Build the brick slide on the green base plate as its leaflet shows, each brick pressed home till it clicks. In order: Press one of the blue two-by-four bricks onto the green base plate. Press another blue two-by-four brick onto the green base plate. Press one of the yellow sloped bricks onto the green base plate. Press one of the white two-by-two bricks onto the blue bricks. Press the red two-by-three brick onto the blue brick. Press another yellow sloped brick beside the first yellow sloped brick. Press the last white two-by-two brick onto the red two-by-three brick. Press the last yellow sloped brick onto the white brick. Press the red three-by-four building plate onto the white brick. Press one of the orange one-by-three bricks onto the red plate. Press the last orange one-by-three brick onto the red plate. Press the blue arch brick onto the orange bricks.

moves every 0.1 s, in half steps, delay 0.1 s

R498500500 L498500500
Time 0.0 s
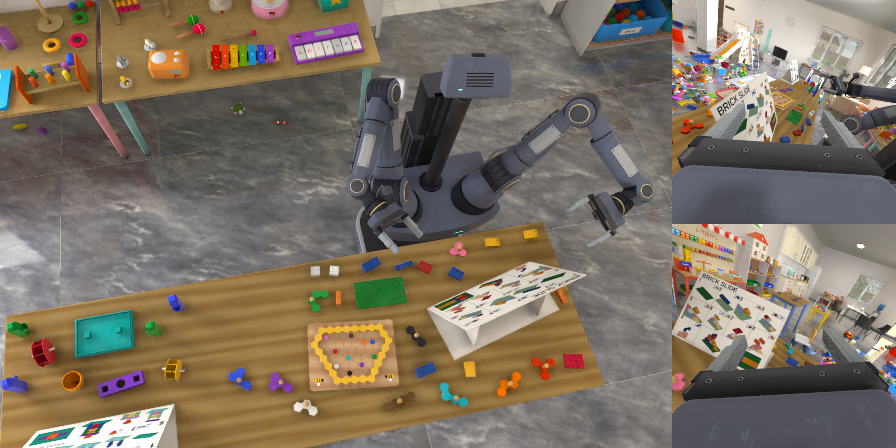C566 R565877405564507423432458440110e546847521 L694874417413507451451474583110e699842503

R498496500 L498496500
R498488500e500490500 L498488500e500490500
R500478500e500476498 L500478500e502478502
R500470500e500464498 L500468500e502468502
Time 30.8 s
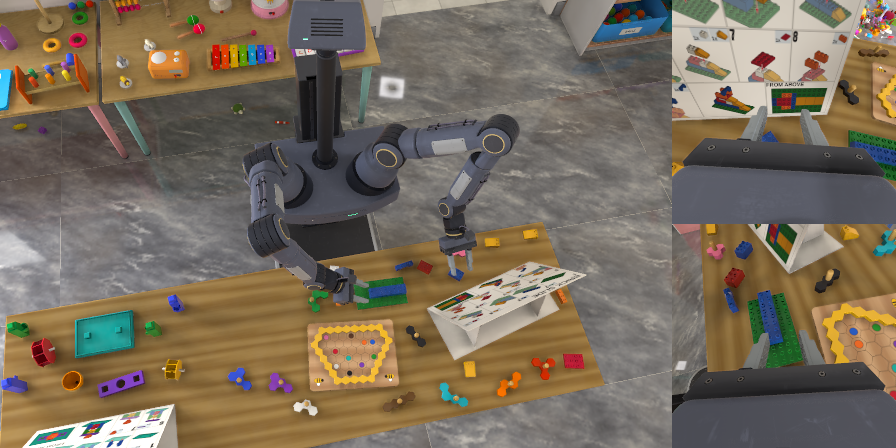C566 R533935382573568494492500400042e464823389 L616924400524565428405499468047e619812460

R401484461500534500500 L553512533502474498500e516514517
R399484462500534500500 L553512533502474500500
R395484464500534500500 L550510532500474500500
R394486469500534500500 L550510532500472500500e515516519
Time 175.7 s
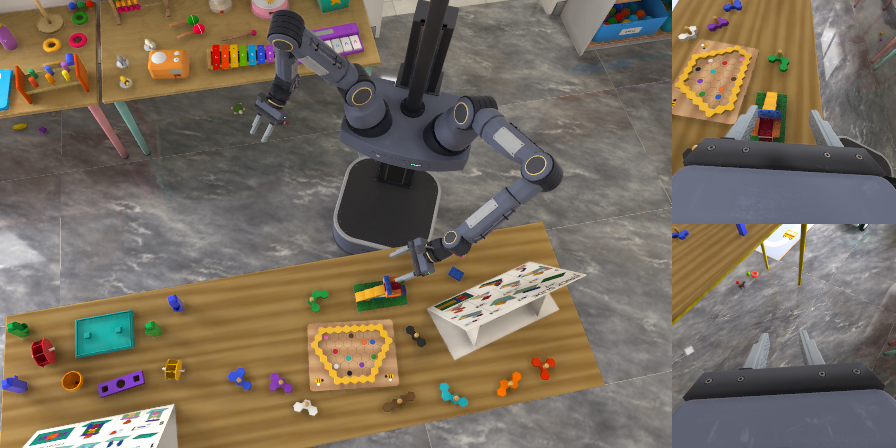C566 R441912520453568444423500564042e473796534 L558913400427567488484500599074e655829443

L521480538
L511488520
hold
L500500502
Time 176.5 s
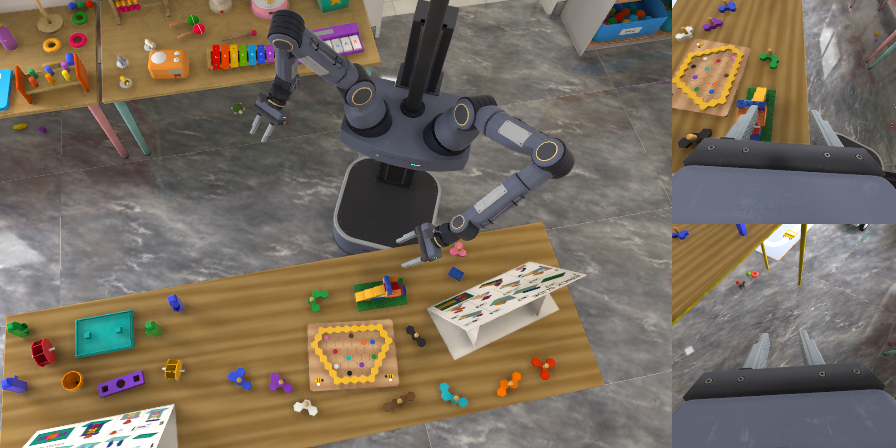C566 R441912520453568444423500564042e473796534 L562909409427567489485500599074e660823448

hold
hold
hold
hold
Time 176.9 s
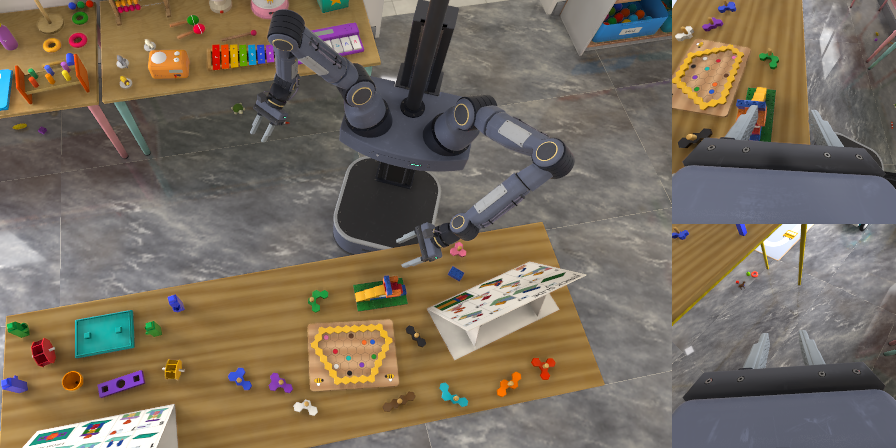C566 R441912520453568444423500564042e473796534 L562909409427567489485500599074e660823448

done
